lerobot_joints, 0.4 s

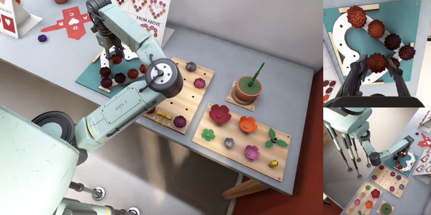R joints 41 109 -80 109 -68 93 -15, 655 128 920, 0 0 -100, -100 9 0, 49. Torso joints 590. Base. Camera 193 -352 1590, 43 23 -87, 46 -89 -1
{"j1.pos": 41.3, "j2.pos": 109.3, "j3.pos": -79.6, "j4.pos": 109.1, "j5.pos": -68.4, "j6.pos": 93.3, "j7.pos": -14.9, "grip.pos": 41, "t1.pos": 590.3, "forward.pos": 0.0, "left.pos": 0.0, "turn_left.pos": 0.0}

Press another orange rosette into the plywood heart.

{"j1.pos": 30.3, "j2.pos": 109.3, "j3.pos": -83.9, "j4.pos": 106.3, "j5.pos": -69.9, "j6.pos": 90.1, "j7.pos": -8.0, "grip.pos": 36, "t1.pos": 590.4, "forward.pos": -0.1, "left.pos": -0.1, "turn_left.pos": 0.0}
